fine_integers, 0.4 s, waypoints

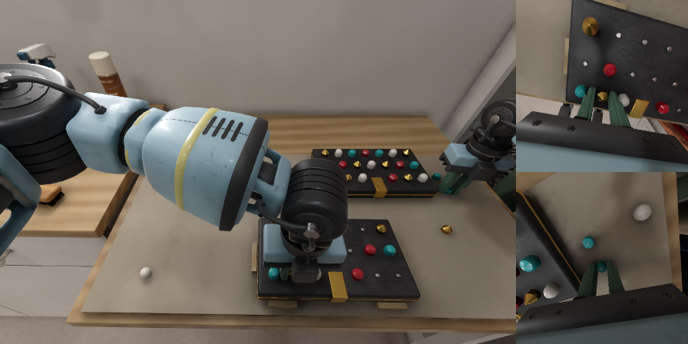R 565 -478 25, 0 1 -100, -17 -98 -1, 18. L 346 -64 56, 0 0 -100, -2 -100 0, 25. Base. Head 0 46. Camera 184 0 476, 70 0 -72, 0 -100 0
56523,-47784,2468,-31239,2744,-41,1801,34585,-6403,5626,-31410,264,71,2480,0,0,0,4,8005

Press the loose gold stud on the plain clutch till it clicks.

56145,-46781,6766,-31262,2471,-39,0,34605,-6475,7797,-31408,270,77,2480,2,0,0,8,8004
